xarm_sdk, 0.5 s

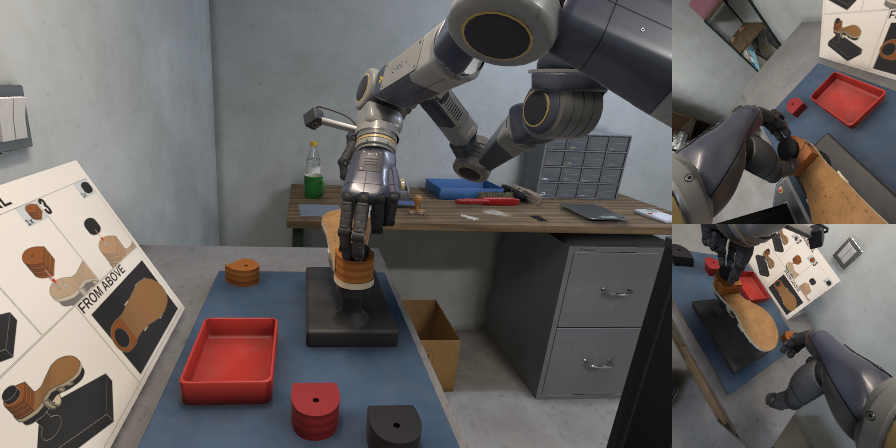R 408 -288 1079, 0 1 -100, 88 48 0, 69, tips 15 5 125, 24 89 125, 6 89 125, -10 40 67, -21 39 60. L 461 -28 1035, 0 0 -100, -23 -97 0, 37, tips 15 -20 124, 24 -72 125, 7 -73 125, -10 -43 56, -22 -41 51. Base. Camera 538 547 1252, -8 -95 -31, -100 7 4
right.set_servo_cartesian([407.5, -288.0, 1079.0, 179.8, -0.2, 118.5])
right.set_gripper_position(613)
right.move_thumb(15.1, 4.7, 124.8)
right.move_index(23.9, 89.1, 125.5)
right.move_middle(6.0, 88.6, 125.3)
right.move_ring(-9.7, 40.1, 66.5)
right.move_little(-21.4, 39.2, 59.9)
left.set_servo_cartesian([461.2, -27.7, 1035.4, -180.0, -0.1, -13.2])
left.set_gripper_position(326)
left.move_thumb(14.6, -20.4, 124.1)
left.move_index(24.4, -71.8, 125.0)
left.move_middle(6.7, -72.8, 124.9)
left.move_ring(-9.8, -42.9, 55.9)
left.move_little(-21.6, -41.4, 51.0)
base.move(0.0, 0.0, 0.0)

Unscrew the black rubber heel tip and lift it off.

right.set_servo_cartesian([406.9, -287.8, 1079.1, 179.8, -0.2, 118.5])
right.set_gripper_position(611)
right.move_thumb(15.2, 4.4, 124.9)
right.move_index(23.8, 89.2, 125.4)
right.move_middle(6.0, 88.1, 125.3)
right.move_ring(-9.7, 40.2, 66.8)
right.move_little(-21.1, 39.2, 60.2)
left.set_servo_cartesian([460.5, -27.1, 1035.1, -179.9, 0.2, -76.3])
left.set_gripper_position(380)
left.move_thumb(14.6, -17.2, 124.0)
left.move_index(23.4, -75.2, 125.0)
left.move_middle(6.7, -75.9, 124.9)
left.move_ring(-9.7, -39.9, 62.4)
left.move_little(-21.1, -39.1, 56.2)
base.move(-0.1, -0.1, 0.0)
